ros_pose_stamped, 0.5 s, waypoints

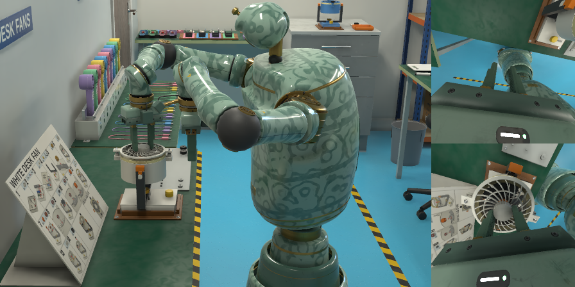R 480 -35 192, 0 1 -100, -94 -33 0, 37. L 367 184 242, -1 -1 -100, -18 -98 1, 26. Base. Camera 577 1683 807, -17 -93 -33, -98 17 1
right_pose: {position: {x: 0.4797, y: -0.0354, z: 0.1924}, orientation: {x: -0.816, y: 0.579, z: 0.003, w: 0.003}}
right_gripper: {position: 0.0375}
left_pose: {position: {x: 0.3670, y: 0.1840, z: 0.2417}, orientation: {x: 0.996, y: -0.091, z: -0.004, w: 0.003}}
left_gripper: {position: 0.0261}
base: {forward: 0.0000, left: 0.0000, turn_left: 0.000}

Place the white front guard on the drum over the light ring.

right_pose: {position: {x: 0.4793, y: -0.0361, z: 0.1853}, orientation: {x: -0.816, y: 0.579, z: 0.002, w: 0.003}}
right_gripper: {position: 0.0000}
left_pose: {position: {x: 0.3670, y: 0.1838, z: 0.2418}, orientation: {x: 0.996, y: -0.091, z: -0.004, w: 0.003}}
